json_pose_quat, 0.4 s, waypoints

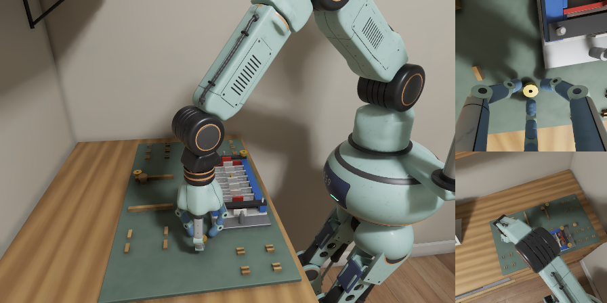R 498 204 891, -1 -1 -100, -77 64 0, 35, tips 0 -25 146, 22 12 146, -22 13 147. Base. Camera 524 690 1353, -14 -87 -47, -99 15 2
{"arm": {"position": [0.498, 0.204, 0.891], "rotation": [0.006, 0.423, -0.906, 0.003], "gripper": 0.035, "thumb": [0.000, -0.025, 0.146], "index": [0.022, 0.012, 0.146], "middle": [-0.022, 0.013, 0.147]}, "base": [0.000, 0.000, 0.000]}

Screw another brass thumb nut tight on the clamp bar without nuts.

{"arm": {"position": [0.498, 0.204, 0.883], "rotation": [0.005, 0.422, -0.907, 0.003], "gripper": 0.026, "thumb": [0.000, -0.021, 0.146], "index": [0.019, 0.010, 0.146], "middle": [-0.018, 0.010, 0.147]}}
